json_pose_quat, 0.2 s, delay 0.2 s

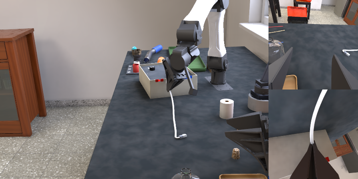R 317 -137 50, 46 -51 -72, 84 52 17, 1. L 265 362 127, 90 -37 -24, -39 -92 -6, 75. Camera 537 1012 478, -7 -94 -34, -99 9 -5
{"right": {"position": [0.317, -0.137, 0.050], "rotation": [0.355, 0.480, 0.795, -0.107], "gripper": 0.001}, "left": {"position": [0.265, 0.362, 0.127], "rotation": [0.098, 0.769, -0.177, 0.607], "gripper": 0.075}}

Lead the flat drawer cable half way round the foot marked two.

{"right": {"position": [0.317, -0.137, 0.059], "rotation": [0.355, 0.480, 0.795, -0.109], "gripper": 0.000}}
